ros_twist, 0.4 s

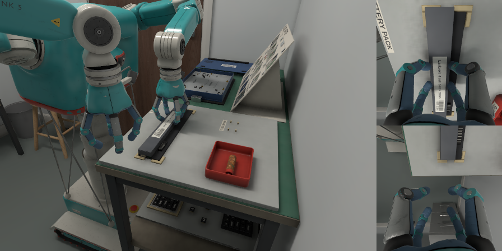R 391 -350 112, 1 -1 -100, 73 -69 1, 50, tips 0 -32 123, 32 0 123, 0 32 123, -32 0 123. L 404 -94 39, 1 0 -100, 69 73 0, 47, tips 0 31 123, 29 0 122, 0 -29 122, -32 0 122. Base. Camera 659 -661 385, -28 81 -52, 94 34 3

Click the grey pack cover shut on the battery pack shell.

right_twist: {linear: {x: 0.000, y: 0.000, z: 0.000}, angular: {x: 0.00, y: 0.00, z: 0.00}}
right_gripper: {position: 0.050}
right_thumb: {thumb_x: 0.000, thumb_y: 0.000, thumb_z: 0.000}
right_index: {index_x: 0.000, index_y: 0.000, index_z: 0.000}
right_middle: {middle_x: 0.000, middle_y: 0.000, middle_z: 0.000}
right_ring: {ring_x: 0.000, ring_y: 0.000, ring_z: 0.000}
left_twist: {linear: {x: 0.000, y: 0.000, z: -0.015}, angular: {x: 0.00, y: 0.00, z: 0.00}}
left_gripper: {position: 0.032}
left_thumb: {thumb_x: 0.003, thumb_y: -0.003, thumb_z: -0.003}
left_index: {index_x: -0.019, index_y: -0.025, index_z: -0.016}
left_middle: {middle_x: 0.027, middle_y: 0.020, middle_z: -0.021}
left_ring: {ring_x: 0.000, ring_y: 0.000, ring_z: 0.000}
cmd_vel: {linear: {x: 0.000, y: 0.000}, angular: {z: 0.000}}
